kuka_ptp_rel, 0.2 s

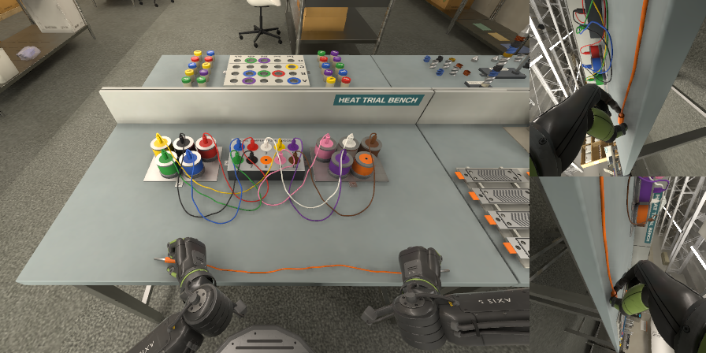R joints 53 67 -119 133 -17 -106 72, 287 -392 12, 9 -78 -62, 100 7 6, 2, tips 14 34 124, 17 56 126, 6 45 63, -10 43 56, -22 41 51. L joints -9 22 -48 127 -56 -96 15, 312 220 13, 15 77 -62, -99 14 -6, 13, tips 14 -27 124, 15 -65 126, 7 -43 73, -10 -41 65, -21 -39 59. Torso joints 426. Base. Head 0 50. Camera 97 -1 591, 64 0 -77, 0 -100 0

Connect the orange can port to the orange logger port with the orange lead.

R: GRIP(0.0)
L: GRIP(11.4)
L: SET_thumb({thumb_x 0.9, thumb_y -1.6, thumb_z 0.7})
